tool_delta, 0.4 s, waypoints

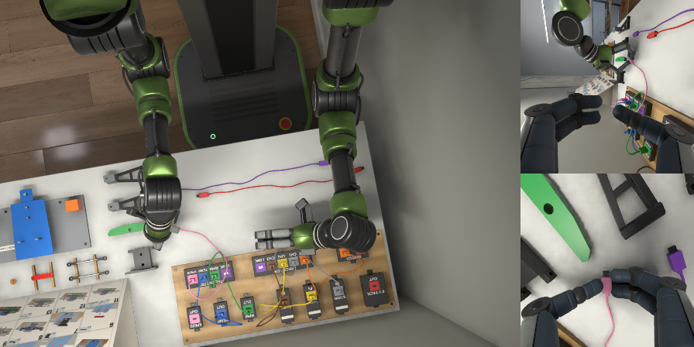R -231 1403 -23, 0 100 -1, 32 1 95, 8, tips 0 -14 128, 12 12 130, -12 12 130. L -4 1247 -58, -96 25 -9, 26 97 -3, 14, tips 0 16 129, 12 -15 130, -12 -15 130. Base. Camera 1401, 0 100 8, 100 0 0

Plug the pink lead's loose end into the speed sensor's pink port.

R499501483499500500492t500508496i500494497m500494497 L500500500500500500501t500500500i500500500m500500500 B500501500
